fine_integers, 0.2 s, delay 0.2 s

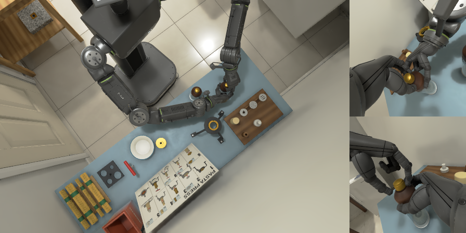R 560 140 123, -32 85 -42, 94 35 -1, 46, tips 14 10 104, 21 68 105, 5 69 105, -8 37 47, -19 35 42. L 557 139 163, -3 2 -100, -91 41 3, 29, tips 12 -19 105, 20 -60 105, 6 -61 105, -9 -34 54, -18 -33 49. Base. Camera 525 -231 1255, -5 7 -100, 75 66 0
55998,13968,12312,-11890,-17142,-7556,4561,1365,1032,10436,2087,6812,10533,515,6893,10542,-813,3664,4654,-1876,3513,4236,55661,13932,16252,16918,-26277,-448,2921,1221,-1851,10461,2010,-5954,10492,566,-6110,10537,-871,-3418,5374,-1850,-3348,4881,0,0,0

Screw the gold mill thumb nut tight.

55997,13927,12178,-11886,-17161,-7568,3061,1264,4310,9541,1843,5103,10238,526,5181,10093,-819,3675,4645,-1855,3515,4228,56103,13844,16480,26824,-16267,-92,2890,1228,-1861,10462,2007,-5915,10495,563,-6016,10522,-873,-3416,5486,-1836,-3358,4883,-2,3,-1
